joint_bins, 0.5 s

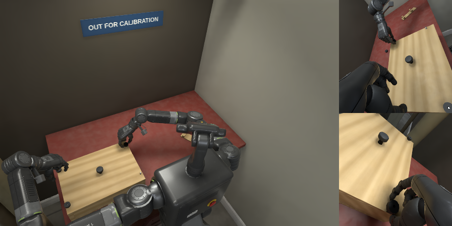R joints 78 9 -77 78 87 -62 -21, 470 120 962, 0 0 -100, 9 100 0, 16, tips 6 25 124, 25 67 125, 7 45 67, -10 42 59, -21 40 53. L joints 82 93 -63 91 124 -91 -61, 337 479 1102, 0 0 -100, -41 91 0, 28, tips 15 -17 124, 15 -77 126, 7 -43 74, -10 -40 66, -22 -39 60. Torso joints 318. Base. Camera -318 369 2026, 59 -41 -69, -49 -87 9

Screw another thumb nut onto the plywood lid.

128 128 128 128 128 128 128 0 135 141 127 124 115 125 128 128 129 128 128 129 129 128 130 128 128 128 128 128 128 128 74 128 128 128 128 128 128 128 128 128 128 128 128 128 128 128 128 128 128 128
